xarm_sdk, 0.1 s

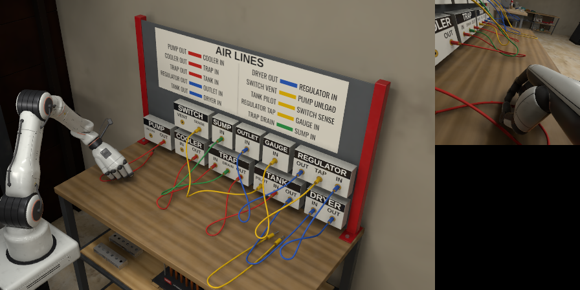R 614 98 12, 42 -11 -90, -25 -97 0, 0, tips 25 54 155, 27 73 157, 10 64 89, -14 61 79, -31 60 72. Base. Camera -508 -1279 1251, 67 52 -53, 62 -79 0
arm.set_servo_cartesian([614.5, 98.4, 12.0, -179.8, -25.4, -14.7])
arm.set_gripper_position(0)
arm.move_thumb(25.2, 53.9, 155.2)
arm.move_index(27.2, 72.9, 157.2)
arm.move_middle(9.5, 64.4, 88.9)
arm.move_ring(-14.1, 60.6, 79.5)
arm.move_little(-31.0, 59.7, 72.2)
base.move(0.0, 0.0, 0.0)

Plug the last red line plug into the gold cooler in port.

arm.set_servo_cartesian([605.4, 97.4, 12.6, -179.8, -25.2, -27.6])
arm.move_thumb(26.1, 64.5, 149.9)
arm.move_index(28.2, 64.4, 152.1)
arm.move_middle(9.6, 64.1, 89.3)
arm.move_ring(-14.2, 61.4, 79.0)
arm.move_little(-30.4, 59.4, 72.6)
